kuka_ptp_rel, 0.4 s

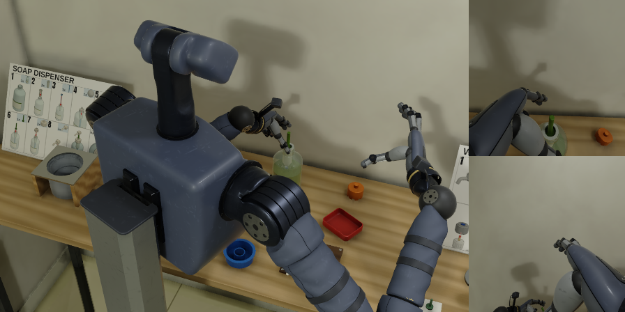R joints 2 45 14 120 118 -47 15, 456 -214 1345, 2 98 -18, 92 5 40, 96, tips 15 -36 106, 21 130 107, 4 131 108, -13 130 105, -30 124 85. L joints 17 17 -24 108 -1 -69 82, 598 143 1066, 40 -47 -79, -77 -64 -1, 96, tips 15 12 123, 24 -105 124, 6 -107 125, -10 -40 66, -21 -39 60. Torso joints 896. Base. Camera -577 -716 2201, 57 52 -64, 67 -74 -1

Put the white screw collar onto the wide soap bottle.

R: PTP_REL {A1 -0.68, A2 -0.58, A3 -4.12, A4 1.14, A5 -4.46, A6 3.89, A7 1.31}
R: SET_thumb({thumb_x 0.4, thumb_y 11.9, thumb_z 9.6})
R: SET_index({index_x 0.1, index_y -13.0, index_z 10.1})
R: SET_middle({middle_x -0.1, middle_y -11.8, middle_z 9.4})
R: SET_ring({ring_x -0.1, ring_y -12.1, ring_z 10.1})
R: SET_little({little_x 2.3, little_y -6.7, little_z 7.3})
L: PTP_REL {A1 -0.38, A2 2.34, A3 1.31, A4 4.37, A5 2.10, A6 -3.12, A7 -0.72}
L: GRIP(74.9)
L: SET_thumb({thumb_x 0.0, thumb_y -16.9, thumb_z 1.4})
L: SET_index({index_x 0.3, index_y 13.1, index_z 1.4})
L: SET_middle({middle_x 0.2, middle_y 12.2, middle_z 0.3})
